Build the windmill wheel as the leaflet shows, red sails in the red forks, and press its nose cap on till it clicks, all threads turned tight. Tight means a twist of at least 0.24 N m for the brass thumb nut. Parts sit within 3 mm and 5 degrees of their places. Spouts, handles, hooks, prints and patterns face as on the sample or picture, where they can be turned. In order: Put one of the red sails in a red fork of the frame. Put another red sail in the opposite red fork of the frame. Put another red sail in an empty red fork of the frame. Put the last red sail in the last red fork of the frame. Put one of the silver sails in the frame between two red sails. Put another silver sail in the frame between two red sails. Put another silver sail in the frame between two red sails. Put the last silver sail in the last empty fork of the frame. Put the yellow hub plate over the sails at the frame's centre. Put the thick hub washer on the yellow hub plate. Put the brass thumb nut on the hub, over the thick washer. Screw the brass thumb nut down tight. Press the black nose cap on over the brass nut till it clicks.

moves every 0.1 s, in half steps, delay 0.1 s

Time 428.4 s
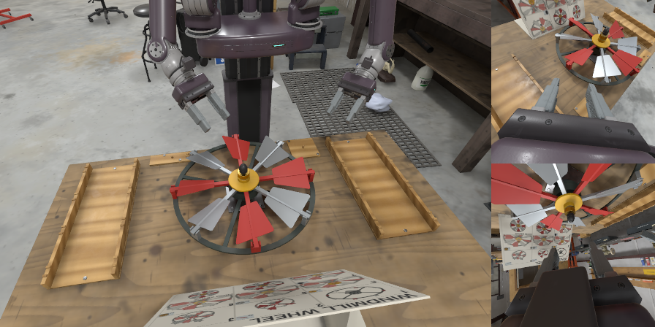C545 R483603395558563448566500575060e456511466 L571614417448562441425500566052e586515475

hold
hold
hold
hold
hold
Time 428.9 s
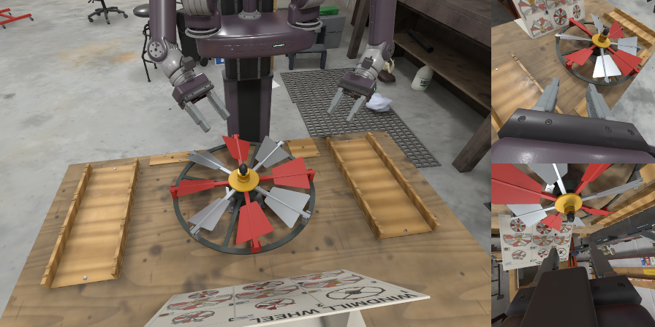C545 R483603396558563448566500575060e456511466 L571614417448562441425500566052e586516475

done
